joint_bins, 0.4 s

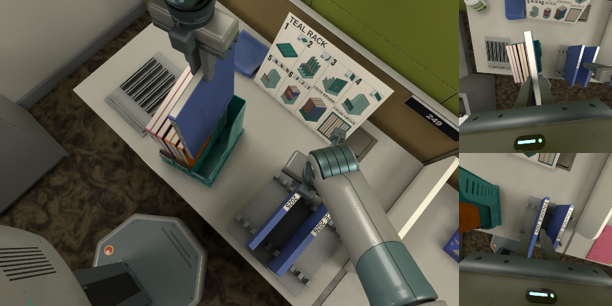R joints 105 29 -120 98 -82 64 49, 633 -155 362, 4 2 -100, 27 -96 -1, 24. L joints 110 32 -88 102 -71 98 -88, 572 135 600, 1 0 -100, 36 -93 0, 18. Torso joints 905. Camera 413 -141 1139, 17 21 -96, 77 -63 0

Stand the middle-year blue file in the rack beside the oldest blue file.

95 103 131 51 164 160 93 47 128 128 128 128 128 128 128 0 128
